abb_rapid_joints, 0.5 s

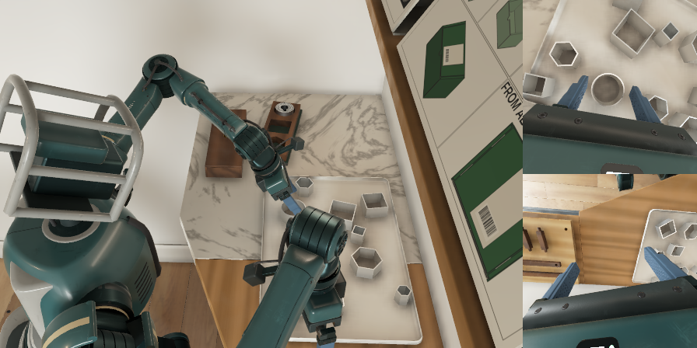R joints 144 57 -108 99 -56 113 -136, 370 -300 247, 0 0 -100, 0 100 0, 110. L joints 120 45 -114 114 81 -64 -116, 508 165 62, 49 -8 -87, -13 -99 1, 71. Torso joints 266. Base. Camera 162 -763 986, 21 73 -65, 96 -27 0
T_ROB_R: MoveAbsJ [144.0,56.9,-107.9,98.9,-56.5,113.0,-135.7], vmax, fine, tool0;
T_ROB_R: g_MoveTo 110.0;
T_ROB_L: MoveAbsJ [119.9,45.2,-114.4,114.3,81.5,-63.9,-115.8], vmax, fine, tool0;
T_ROB_L: g_MoveTo 70.8;
Set_torso [266.4];
Set_base [0.0,0.0,0.0];

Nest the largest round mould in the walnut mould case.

T_ROB_L: MoveAbsJ [117.7,45.4,-115.4,115.2,78.3,-62.4,-114.1], vmax, fine, tool0;
